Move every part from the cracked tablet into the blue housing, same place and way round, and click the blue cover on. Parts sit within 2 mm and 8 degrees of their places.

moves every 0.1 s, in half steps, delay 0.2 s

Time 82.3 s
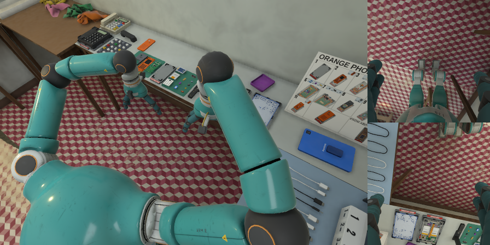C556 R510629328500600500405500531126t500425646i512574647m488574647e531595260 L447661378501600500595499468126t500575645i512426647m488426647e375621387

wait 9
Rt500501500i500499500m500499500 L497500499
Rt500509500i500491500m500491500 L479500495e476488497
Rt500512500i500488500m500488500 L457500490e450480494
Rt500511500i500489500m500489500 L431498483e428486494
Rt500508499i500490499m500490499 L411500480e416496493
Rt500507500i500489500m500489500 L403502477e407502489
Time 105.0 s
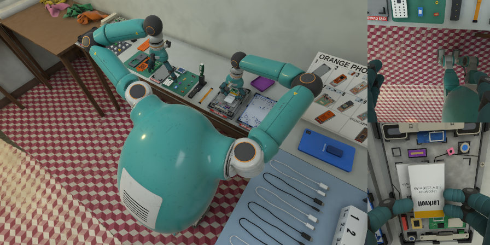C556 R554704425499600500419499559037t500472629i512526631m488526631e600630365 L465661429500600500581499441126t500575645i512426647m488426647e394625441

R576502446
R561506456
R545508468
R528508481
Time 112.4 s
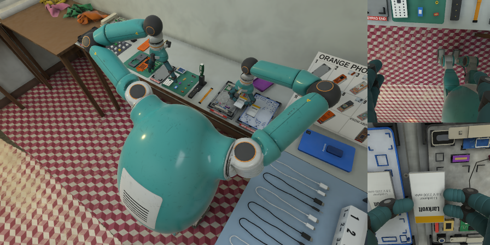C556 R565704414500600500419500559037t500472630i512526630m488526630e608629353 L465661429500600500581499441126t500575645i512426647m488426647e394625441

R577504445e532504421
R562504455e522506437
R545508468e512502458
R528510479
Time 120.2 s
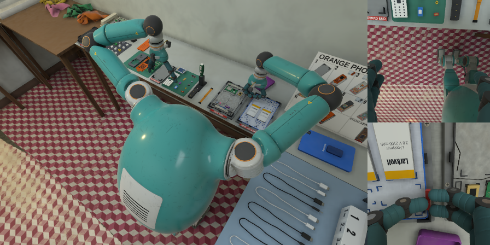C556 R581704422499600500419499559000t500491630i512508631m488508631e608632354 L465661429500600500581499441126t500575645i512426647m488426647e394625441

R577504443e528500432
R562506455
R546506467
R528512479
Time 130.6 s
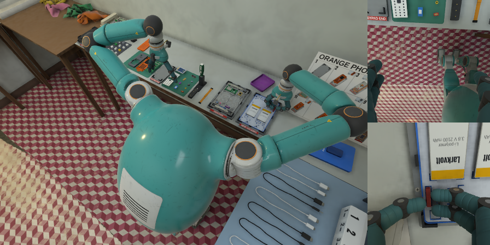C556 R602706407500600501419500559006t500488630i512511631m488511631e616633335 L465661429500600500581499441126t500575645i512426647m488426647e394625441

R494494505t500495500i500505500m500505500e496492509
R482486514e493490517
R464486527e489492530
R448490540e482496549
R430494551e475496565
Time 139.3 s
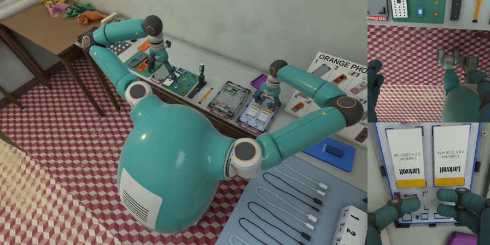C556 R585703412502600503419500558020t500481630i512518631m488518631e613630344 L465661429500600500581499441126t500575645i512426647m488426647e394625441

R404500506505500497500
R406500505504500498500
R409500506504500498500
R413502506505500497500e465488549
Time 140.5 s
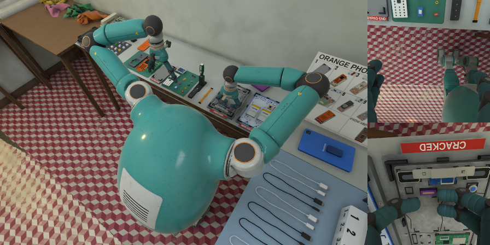C556 R545706415507599510419500559020t500481630i512518631m488518631e598627367 L465661429500600500581499441126t500575645i512426647m488426647e394625441

R501506502
R501510502
R501510502
R500508500503502501500
hold
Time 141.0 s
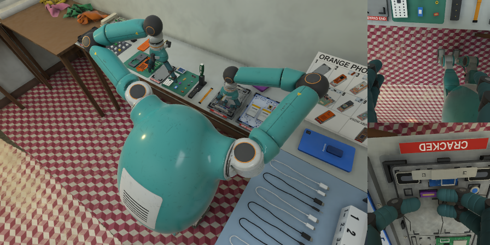C556 R545708415507599509419500559020t500481630i512518631m488518631e598628367 L465661429500600500581499441126t500575645i512426647m488426647e394625441

R502502499500500500500
hold
R500500500
Rt500500499
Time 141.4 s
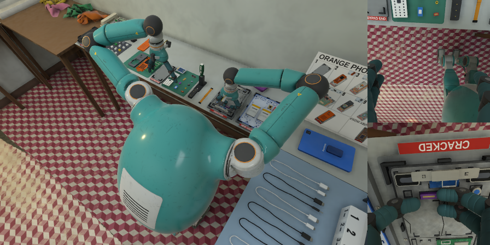C556 R545709415507599510419500559020t500481630i512518631m488518631e598629367 L465661429500600500581499441126t500575645i512426647m488426647e394625441

hold
Rt500505500i500496500m500495500
Rt500502499i500499499m500498499
Rt500503499i500498499m500498499
Rt500500499m500499499
Rt500502499i500497499m500498499
hold
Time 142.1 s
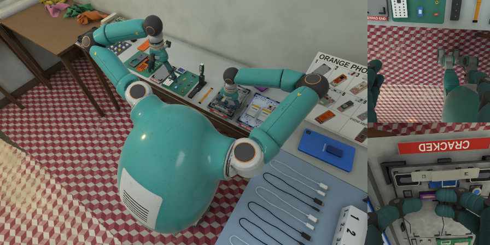C556 R545709415507599510419500559016t500483629i512517630m488515630e598629367 L465661429500600500581499441126t500575645i512426647m488426647e394625441

hold
R500494500m500499500
R498490501m500499500
R499492503
hold
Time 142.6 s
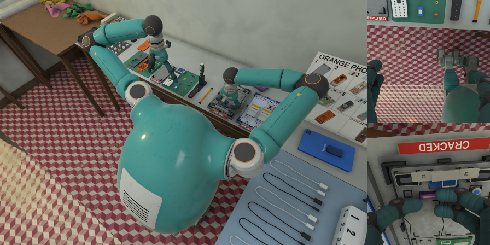C556 R545708415507599510419500559015t500483629i512516630m488514630e598628367 L465661429500600500581499441126t500575645i512426647m488426647e394625441

hold
hold
R499492498
R503486496
R515482490
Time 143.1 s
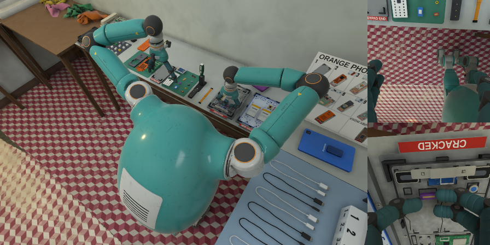C556 R545707415507599510419500559014t500483629i512516630m488513630e598628367 L465661429500600500581499441126t500575645i512426647m488426647e394625441

R529484478
R544488467
R556494460500502500500e537490441
R562498455
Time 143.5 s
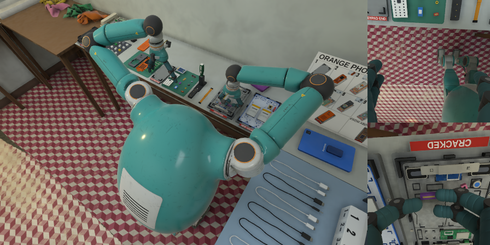C556 R549703412507599510419500559014t500483629i512516630m488513630e603626360 L465661429500600500581499441126t500575645i512426647m488426647e394625441

R565500451
R569500449498502501500
R568500452
R562502455499502498500
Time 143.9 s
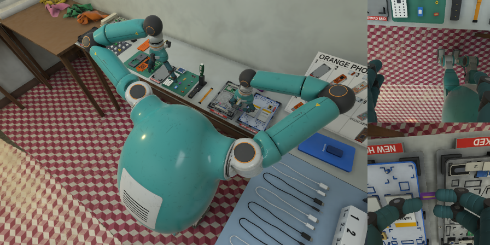C556 R563703402507599510420499560014t500483629i512516630m488513630e612626343 L465661429501600500581499441126t500575645i512426647m488426647e394625441

R557506458499502498500e517500433
R545508468
R531510477
R517514489
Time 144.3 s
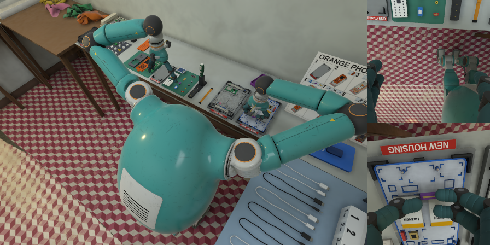C556 R576704392507599510421500561014t500483629i512516630m488513630e616627328 L465661429501600500581499441126t500575645i512426647m488426647e394625441

R505512497
hold
R500502500
hold
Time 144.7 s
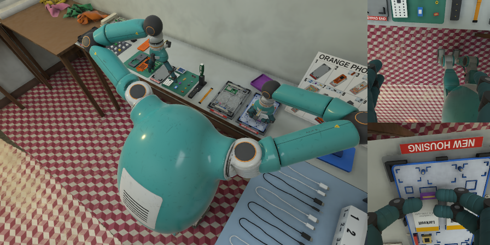C556 R579706390507599510421500561014t500483629i512516630m488513630e617628326 L465661429500600500581499441126t500575645i512426647m488426647e394625441

hold
R500506500
R502510499
R502512499
R500510500
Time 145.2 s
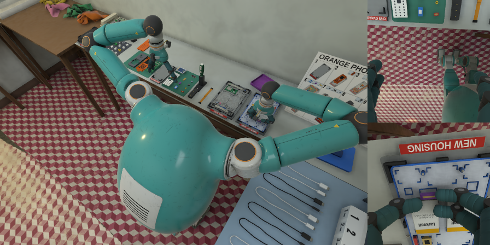C556 R579707390507599510421500561014t500483629i512516630m488513630e617628326 L465661429500600500581499441126t500575645i512426647m488426647e394625441

hold
R500502500
hold
hold
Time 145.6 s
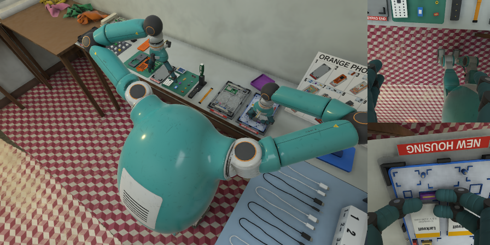C556 R579709390507599510421500561014t500483629i512516630m488513630e617629327 L465661429500600500581499441126t500575645i512426647m488426647e394625441

Rt500501500i500498500
Rt500500499i500499500
Rt500498500i500502500m500502500
hold
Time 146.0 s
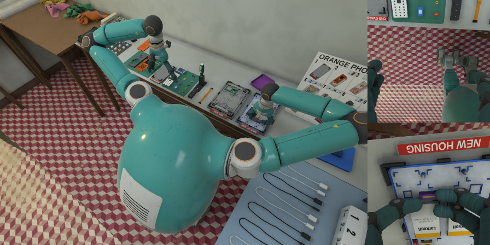C556 R579709390507599510421500561014t500483629i512516630m488513630e617629327 L465661429500600500581499441126t500575645i512426647m488426647e394625441

Rm500502500
Rm500503500
R500498500m500503501
R500494500
R500490500
R500488500
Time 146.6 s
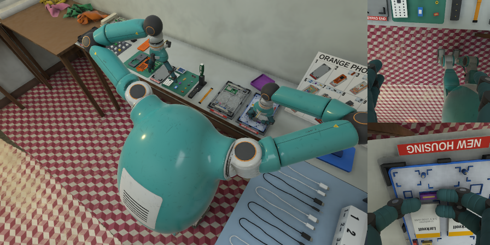C556 R579709390507599510421500561019t500481629i512518630m488517630e617629326 L465661429500600500581499441126t500575645i512426647m488426647e394625441

R500490500m500501500
R500494500
hold
hold
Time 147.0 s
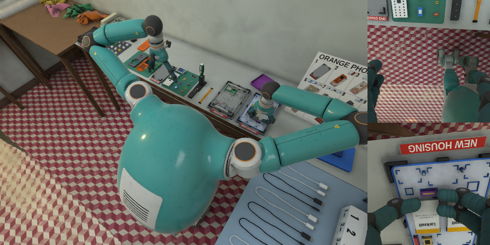C556 R579706390507599510421500561020t500481629i512518630m488518631e617628326 L465661429500600500581499441126t500575645i512426647m488426647e394625441

hold
R497492508500496500500
R495486516500488500500t500507497i500495498m500494498
R489486530498476501500t500503500i500497500m500497500
R484488544497464499500t500506497i500495498m500495498
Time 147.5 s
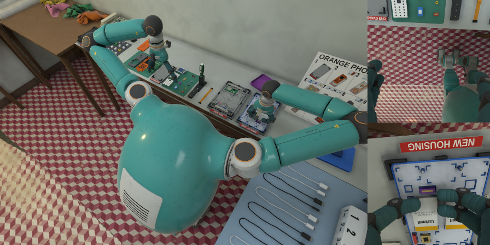C556 R579705392507599510418500558018t500482629i512518630m488517630e617628327 L465661429500600500581499441126t500575645i512426647m488426647e394625441

R480494562496454500500t500514492i500488494m500488494
R476498573495446498500t500501500i500498500m500498500e479500573
R474500576495440498500t500507497i500493497m500492497e473502579
R474500576496440500500t500492506i500505504m500505504e471508575
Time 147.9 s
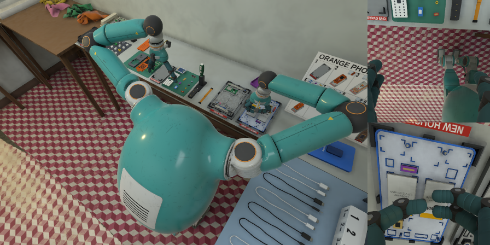C556 R575703404504600508404501528000t500493624i512509627m488508627e614628340 L465661429500600500581500441126t500575645i512426647m488426647e394625441

R474500576496440500500t500494504
R474500576497440499500
R472500577497440499500
R474500576496440497500
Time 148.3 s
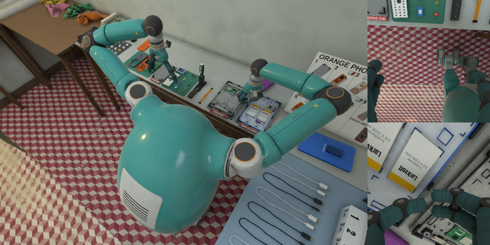C556 R569703421501600506402502482009t500486629i512513630m488512630e607630356 L465661429500600500581500441126t500575645i512426647m488426647e394625441

R474500576496440497500e451514567
R475502574495442498500e446512566
R476502568496446500500
R479506560497452499500
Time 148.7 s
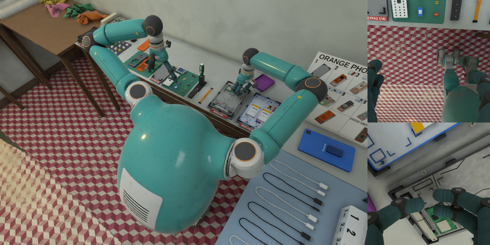C556 R563703438500600502419501441011t500486629i512513630m488513631e596634371 L465661429500600500581500441126t500575645i512426647m488426647e394625441

R483508547499464498500
R488512533499474498500
R496512518500484500500
R498510510
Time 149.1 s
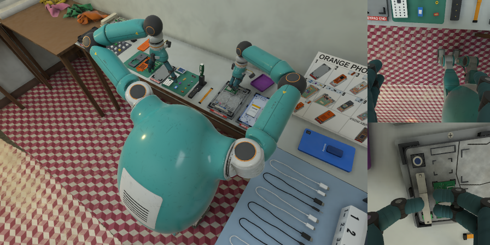C556 R559705448500600499439499421011t500486629i512513630m488513631e587639380 L465661429500600500581499441126t500575645i512426647m488426647e394625441

R500504504502498499500
R500502500
hold
hold
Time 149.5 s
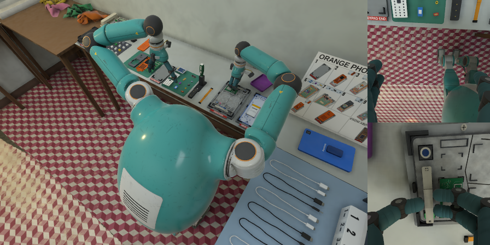C556 R559706449500600500442500419011t500486629i512513630m488513631e586640381 L465661429500600500581499441126t500575645i512426647m488426647e394625441

R500502500
R499506503498502501500
R499508503
R498506501
hold
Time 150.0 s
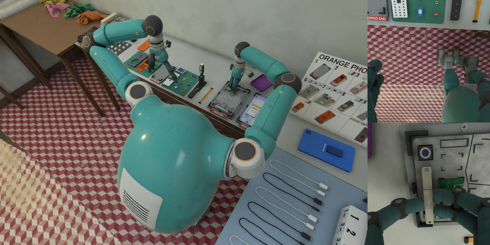C556 R559707450500600499441499419011t500486629i512513630m488513631e586641381 L465661429500600500581499441126t500575645i512426647m488426647e394625441

hold
hold
R500502500
R499502498
hold
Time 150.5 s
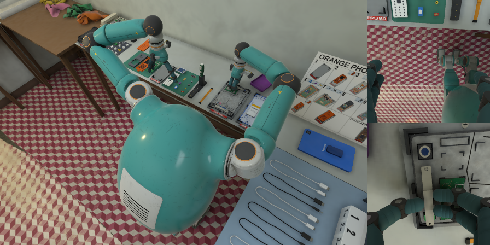C556 R558708450500600499441499419011t500486629i512513630m488513631e586641381 L465661429500600500581499441126t500575645i512426647m488426647e394625441

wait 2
Rt500506500i500495500m500495500
hold
Ri500495500m500495500
Rt500501499i500499499m500499499
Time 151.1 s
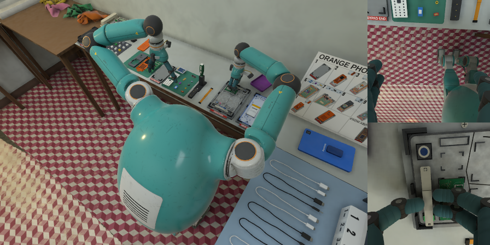C556 R558708449500600499441499419007t500488630i512511631m488511631e586641381 L465661429500600500581499441126t500575645i512426647m488426647e394625441

Rt500503497i500498498m500497498
Rt500504496i500497497m500496497
R500500500t500504497i500497498
R501496502m500497498
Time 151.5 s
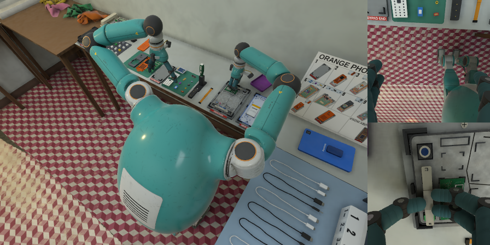C556 R558708449500600499441499419006t500488630i512511631m488511631e586641381 L465661429500600500581499441126t500575645i512426647m488426647e394625441

R501488502
R499482498
R493482490
R485484479
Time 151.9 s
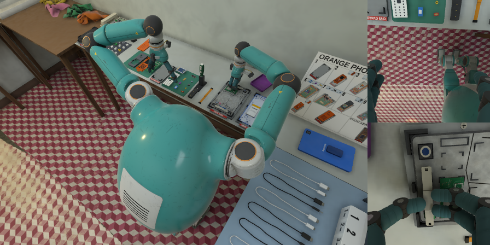C556 R558706449500600499441499419006t500488630i512511631m488511631e586640381 L465661429500600500581499441126t500575645i512426647m488426647e394625441

R476488465e516478483
R468492455
R466498450
R465504448
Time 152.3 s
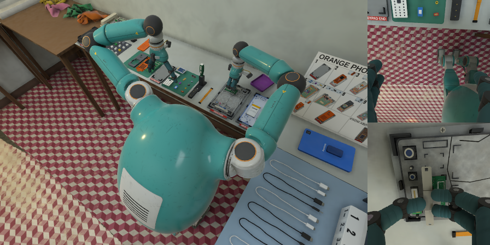C556 R553703442500600500441500419006t500488630i512511631m488511631e589636378 L465661429500600500581499441126t500575645i512426647m488426647e394625441

R471508456
R477512467
R485514479e504498495
R494514492
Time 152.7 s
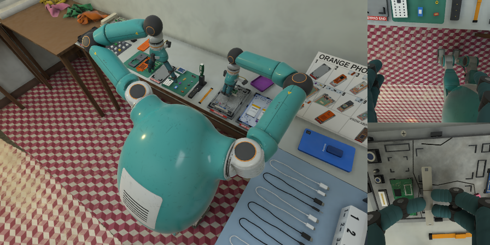C556 R547705433500600500441500419006t500488630i512511631m488511631e592635375 L465661429500600500581499441126t500575645i512426647m488426647e394625441

R499510498
hold
hold
hold
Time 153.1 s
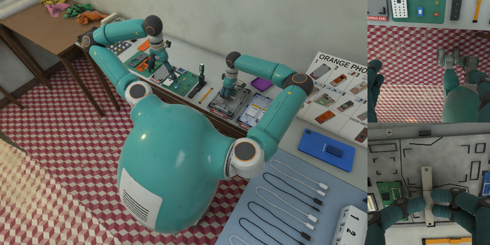C556 R546707432500600499441499419006t500488630i512511631m488511631e592635375 L465661429500600500581499441126t500575645i512426647m488426647e394625441

R500506500501498502500
R500512500503498501500
R500512500
R500510500
R500506500
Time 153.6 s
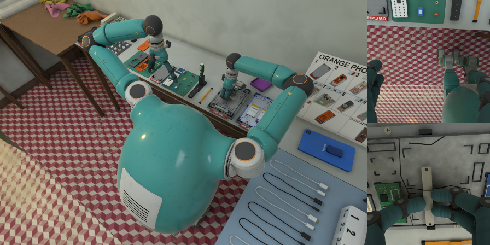C556 R546708432500600500442500419006t500488630i512511631m488511631e593637375 L465661429500600500581499441126t500575645i512426647m488426647e394625441

hold
hold
Rt500502498i500498499m500499499
Rt500500499i500499500m500499500
Rt500498500i500502500m500502500
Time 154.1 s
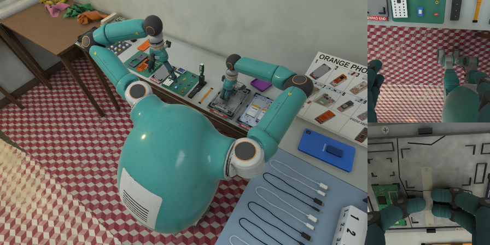C556 R546709432500600500442500419006t500488630i512511631m488511631e593637375 L465661429500600500581499441126t500575645i512426647m488426647e394625441

hold
R500498500
R500496500
R500490500
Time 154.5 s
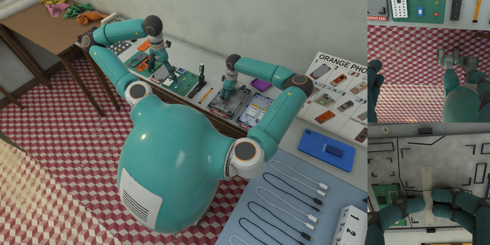C556 R546709432500600501442500419009t500486629i512512631m488512631e593637375 L465661429500600500581499441126t500575645i512426647m488426647e394625441

R500484500
R500484500
hold
hold
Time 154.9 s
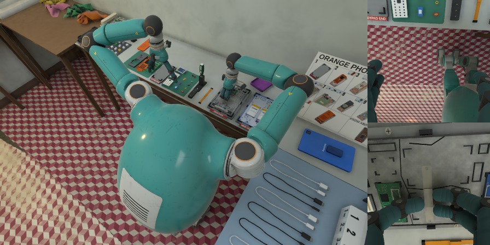C556 R546707432499600501442500419010t500486630i512513631m488513631e593636374 L465661429500600500581499441126t500575645i512426647m488426647e394625441

hold
R501494506t500496500i500505500m500504500
R504488516
R507488528i500504500m500504500
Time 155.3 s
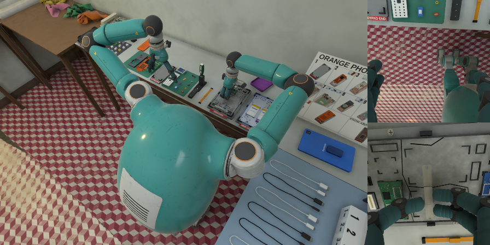C556 R546706432500600500442500419011t500485630i512514631m488513631e593635375 L465661429500600500581499441126t500575645i512426647m488426647e394625441

R510492537
R510496542
R510502542499502498500e474502520
R509508536
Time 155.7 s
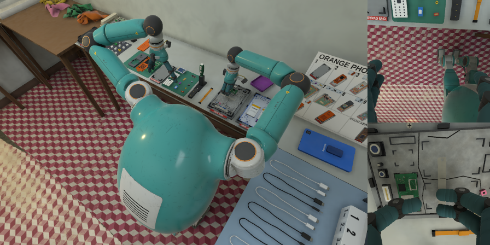C556 R548704440499600500442500419018t500482630i512517631m488517631e589636378 L465661429500600500581499441126t500575645i512426647m488426647e394625441

R506512530
R505514518
R504512507
R501506502
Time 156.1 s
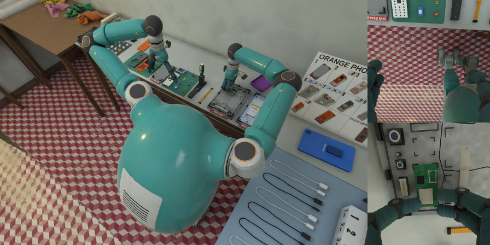C556 R550706446500600500441500419018t500482630i512517631m488517631e585638381 L465661429500600500581499441126t500575645i512426647m488426647e394625441

hold
hold
R498504501
R498508501
R500510500
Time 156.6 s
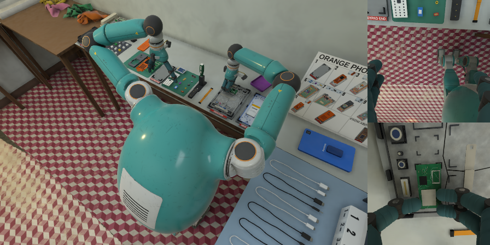C556 R550707446500600500441500419018t500482630i512517631m488517631e585639381 L465661429500600500581499441126t500575645i512426647m488426647e394625441

R500506500
R500504500500498500500
hold
hold
